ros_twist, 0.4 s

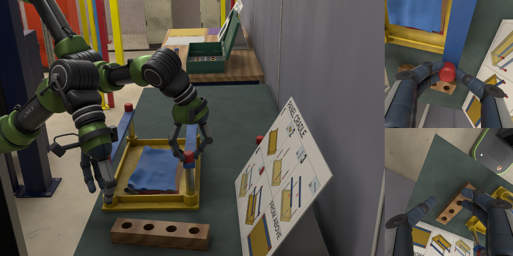R 421 -386 197, 0 0 -100, -59 81 0, 41, tips 0 -30 145, 12 29 147, -12 29 146. L 583 -151 158, -6 -6 -100, 99 13 -7, 16, tips 0 16 144, 12 -16 146, -12 -18 146. Base. Camera 671 -1145 668, -7 91 -40, 100 6 -4

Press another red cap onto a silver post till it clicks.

right_twist: {linear: {x: 0.000, y: 0.000, z: 0.000}, angular: {x: 0.00, y: 0.00, z: 0.00}}
right_gripper: {position: 0.042}
right_thumb: {thumb_x: 0.000, thumb_y: 0.000, thumb_z: 0.000}
right_index: {index_x: 0.000, index_y: 0.000, index_z: 0.000}
right_middle: {middle_x: 0.000, middle_y: 0.000, middle_z: 0.000}
left_twist: {linear: {x: 0.000, y: 0.000, z: 0.000}, angular: {x: 0.00, y: 0.00, z: 0.00}}
left_gripper: {position: 0.023}
left_thumb: {thumb_x: 0.000, thumb_y: 0.066, thumb_z: 0.027}
left_index: {index_x: 0.000, index_y: -0.055, index_z: 0.019}
left_middle: {middle_x: 0.000, middle_y: -0.061, middle_z: 0.019}
cmd_vel: {linear: {x: 0.000, y: 0.000}, angular: {z: 0.000}}
